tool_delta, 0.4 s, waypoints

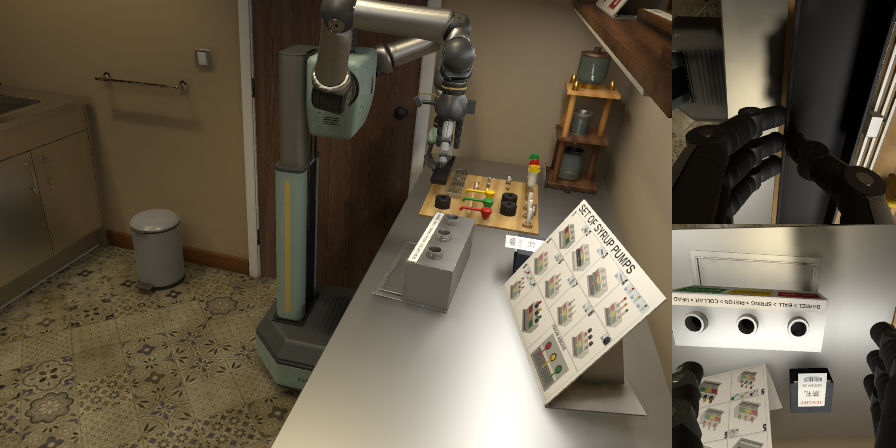R 293 433 1313, 0 100 0, 26 0 96, 126, tips 0 -75 145, 23 74 147, 0 74 147, -23 74 147. L 399 687 1906, -1 100 0, 95 0 -31, 0, tips 0 9 144, 23 -7 146, 0 -7 146, -23 -7 146. Base. Camera 1626, 2 44 90, 100 -3 0

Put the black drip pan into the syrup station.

R500500404500500500500 L499500385500500500500t500483491i500508496m500508496r500508496
